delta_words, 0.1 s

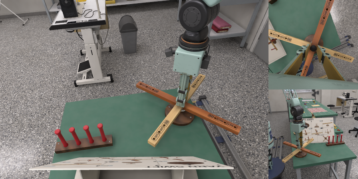R 171 517 499, 0 100 0, 45 0 89, 37. Camera 623, -4 68 73, 100 5 0

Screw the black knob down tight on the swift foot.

R right 0 ccw 20
